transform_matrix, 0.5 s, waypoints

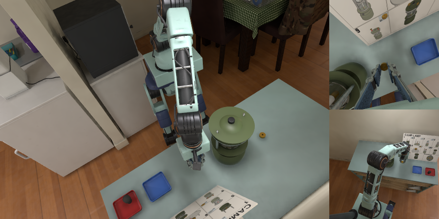R 571 -107 950, 1 -1 -100, -2 -100 1, 23. Base. Camera 878 -192 1706, -63 7 -77, 34 92 -20
matrix: 1.000 -0.017 0.009 0.571 -0.017 -1.000 -0.013 -0.107 0.009 0.013 -1.000 0.950; gripper: 0.023
base: 0.000 0.000 0.000

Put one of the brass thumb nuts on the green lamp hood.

matrix: 0.624 0.782 0.002 0.563 0.782 -0.624 -0.009 -0.072 -0.005 0.007 -1.000 1.070; gripper: 0.018
